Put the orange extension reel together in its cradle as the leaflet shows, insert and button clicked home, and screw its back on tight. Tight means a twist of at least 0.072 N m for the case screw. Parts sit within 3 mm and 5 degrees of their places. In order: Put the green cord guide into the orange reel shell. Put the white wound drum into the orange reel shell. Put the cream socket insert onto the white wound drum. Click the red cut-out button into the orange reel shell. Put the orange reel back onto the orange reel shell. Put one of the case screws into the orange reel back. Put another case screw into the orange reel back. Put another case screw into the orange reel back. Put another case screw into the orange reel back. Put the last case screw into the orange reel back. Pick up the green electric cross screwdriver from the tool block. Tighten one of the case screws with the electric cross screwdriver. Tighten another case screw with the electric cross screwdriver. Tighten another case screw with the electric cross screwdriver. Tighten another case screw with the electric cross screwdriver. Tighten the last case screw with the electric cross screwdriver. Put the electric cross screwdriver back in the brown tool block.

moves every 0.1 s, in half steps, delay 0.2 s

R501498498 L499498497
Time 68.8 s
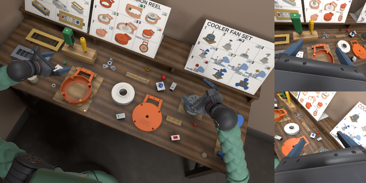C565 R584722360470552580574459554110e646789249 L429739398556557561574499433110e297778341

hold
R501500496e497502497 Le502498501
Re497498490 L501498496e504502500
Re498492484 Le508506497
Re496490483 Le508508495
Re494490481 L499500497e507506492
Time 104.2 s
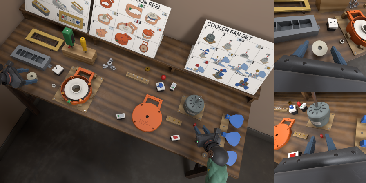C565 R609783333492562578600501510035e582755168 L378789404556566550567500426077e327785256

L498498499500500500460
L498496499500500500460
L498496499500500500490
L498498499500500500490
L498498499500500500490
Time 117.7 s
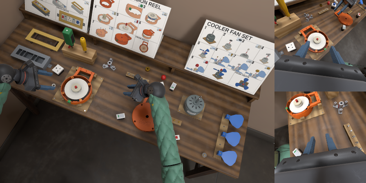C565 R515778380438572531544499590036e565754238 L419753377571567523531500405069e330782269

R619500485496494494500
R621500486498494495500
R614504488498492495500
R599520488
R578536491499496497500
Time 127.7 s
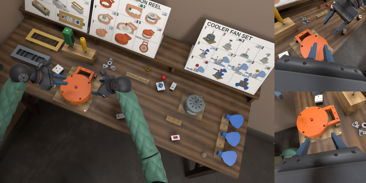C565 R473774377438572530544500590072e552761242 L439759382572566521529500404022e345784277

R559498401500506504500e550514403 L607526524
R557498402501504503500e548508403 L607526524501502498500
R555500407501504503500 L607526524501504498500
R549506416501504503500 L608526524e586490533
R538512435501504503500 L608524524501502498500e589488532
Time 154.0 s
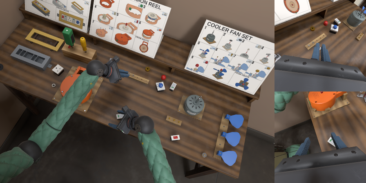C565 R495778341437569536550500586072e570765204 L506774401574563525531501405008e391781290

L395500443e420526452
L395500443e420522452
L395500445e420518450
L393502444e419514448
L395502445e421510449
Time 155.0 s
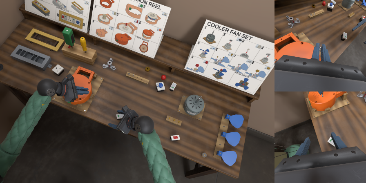C565 R495778341437569536550501586072e570765204 L455775373574563525531501405008e350790261

L488514493
hold
hold
hold
hold
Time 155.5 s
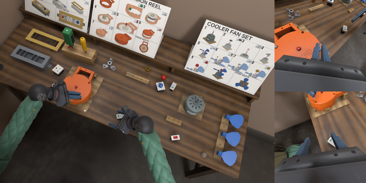C565 R495778341437569536550501586072e570765204 L449778370574563524531500405008e346790257

hold
hold
L501498498
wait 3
L499506497
L500514496
L500518496
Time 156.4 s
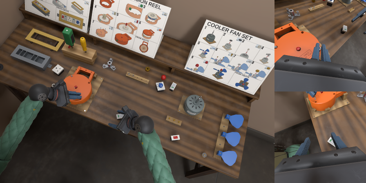C565 R495778341437569536550501586072e570765204 L450778370574563524531500405008e346790257

L499518497
L498518499
L498514499
L499508497
L499502497500500500511e510502502
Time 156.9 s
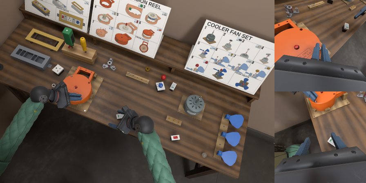C565 R495778341437569536550501586072e570765204 L450784370574563524531500405008e346791255

hold
hold
hold
hold
hold
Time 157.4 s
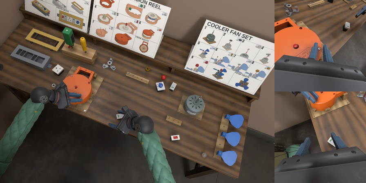C565 R495778341437569536550501586072e570765204 L450785370574563524531500405019e346791255

L506474502500500500503
L516452508
L545454528503496499500e550498549
L575476546501492498500e580502554
L596490558501492498500e598500559
L596494558500492500500e596494556
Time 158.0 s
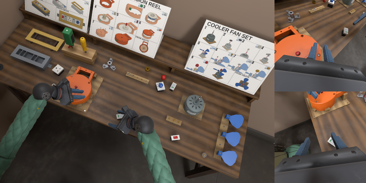C565 R495778341437569536550500586072e570765204 L458778375574562526533500406022e355791262

L594494557501490498500e595490553
L596494558501490498500e596486552
L592496556501490498500e592484550
L596494558501490498500e596478552
L595496560503490499500e594474551
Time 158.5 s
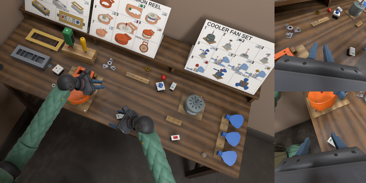C565 R495778341437569536550501586072e570765204 L483777391572562532540500409022e378788275

L593496559503490499500e590470549
L592498556501490498500e588466549
L590502556501490498500e587464546
L578516549e575466539
L559532537500494500500
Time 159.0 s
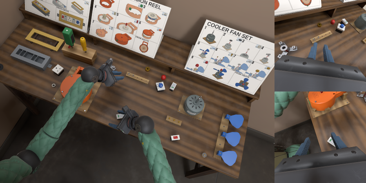C565 R495778341437569536550501586072e570765204 L508778406570561538548500412022e400781286

L536534522
L520526514
L505516504
hold
hold
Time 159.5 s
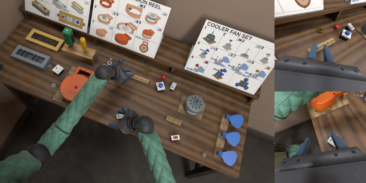C565 R495778341437569536550501586072e570765204 L518785412569561540550500413022e408778290

L498496499
hold
hold
L496496500
hold
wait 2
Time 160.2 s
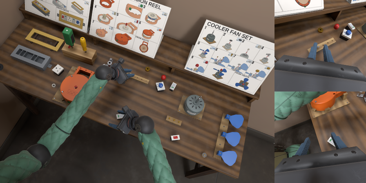C565 R495778341437569536550501586072e570765204 L518785413569561540550500413022e408778290

L510506508
L522518515
L522530515502500501500
L512536509
L501528503
L498516499
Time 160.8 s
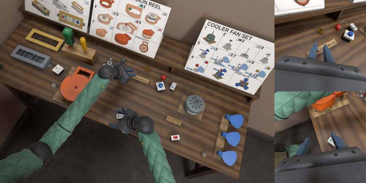C565 R495778341437569536550501586072e570765204 L522790415569561540550501413022e410776292

L497508497
hold
hold
L498496499500500500478
hold
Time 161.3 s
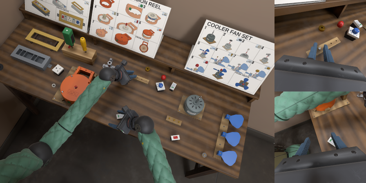C565 R495778341437569536550501586072e570765204 L522794415569561540550501413022e410776292

hold
hold
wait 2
L498490499e512492507
L498478499e514492508
L498450499e512488513
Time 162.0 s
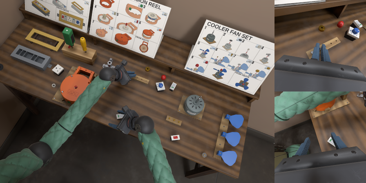C565 R495778341437569536550501586072e570765204 L522794415569561540550501413008e410776292

L492424499e507486520
L475412499e497490520
L453418499e485496516
L425446501501498498500
L404474500501496498500
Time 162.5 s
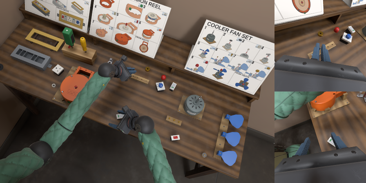C565 R495778341437569536550501586072e570765204 L519779415568561540550501414008e409776293

L388494502500494500500e437520491
L392496502e442516491
L395498501500496500500e442514491
L392498502500494500500e437514491
L392500502e440512490
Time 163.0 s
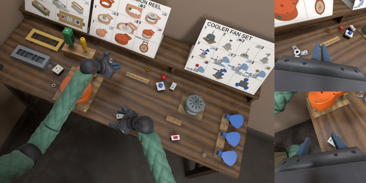C565 R495778341437569536550501586072e570765204 L494774416567560543553501415008e393781289

L390498503500496500500
L390498501500496500500
L397500501500494500500e442506489
L408502501e452506490
L425508499500498500500e460504491
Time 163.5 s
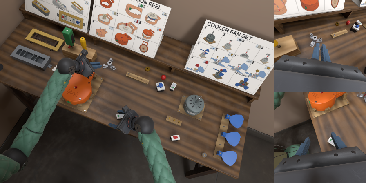C565 R495778341437569536550501586072e570765204 L467774416565560546557501418008e375784285

L449514500
L470518499
L487512499
L494502500500498500500
hold
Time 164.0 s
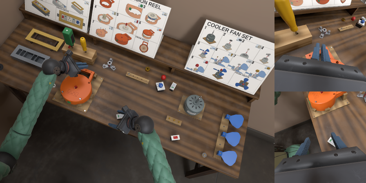C565 R495778341437569536550501586072e570765204 L452778417565560547558501419008e367786282

hold
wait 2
L501498498
hold
hold
L499496497
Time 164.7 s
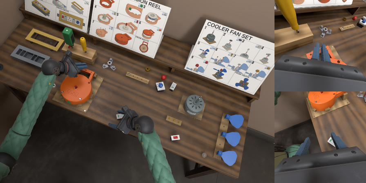C565 R495778341437569536550501586072e570765204 L452778417564560547559501419008e368786282

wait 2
L501506498
L501514496
L501518496
L499516497
L499514497
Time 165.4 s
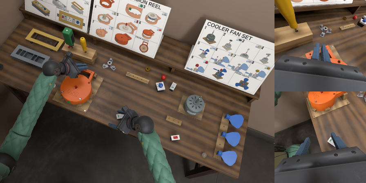C565 R495778341437569536550501586072e570765204 L453781416564561547559501419008e367786281

L499512497
L499512497
L498510499
L498506499
L498500499500500500511
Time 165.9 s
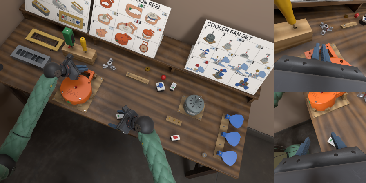C565 R495778341437569536550501586072e570765204 L453785416564560547559501419008e367787280

hold
hold
hold
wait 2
L507474498500502500503e518494515
L520452497
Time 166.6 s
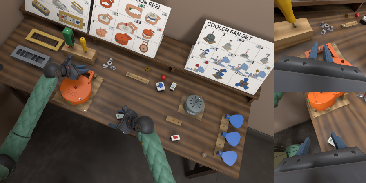C565 R495778341437569536550501586072e570765204 L452785416564561547559501419019e367787280

L556456498500502500500
L591478496499504502500e563488532
L613490496500506500500e576486531
L617494496500508500500e578484530
L615496495500506500500e578482530
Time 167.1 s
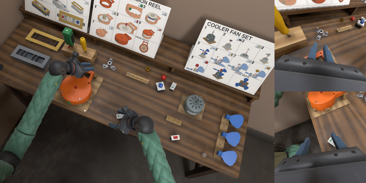C565 R495778341437569536550501586072e570765204 L466778416565561545557501418022e378784285

L612496493500506500500e577480529
L614498494497506501500e578476530
L609500495498506499500e577472529
L596512496500506500500e566476523
L574528496e553482514
